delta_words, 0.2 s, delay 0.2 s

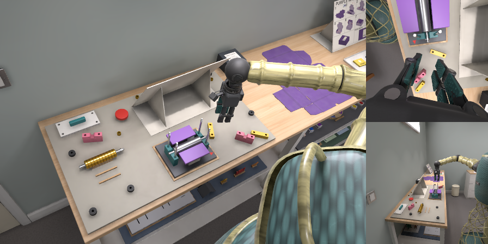R 247 891 767, -1 100 0, -12 0 99, 36. Base. Camera 1097, 8 78 62, 100 -10 0

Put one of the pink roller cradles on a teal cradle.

R right 85 down 58 away 13 cw 15 B500500500
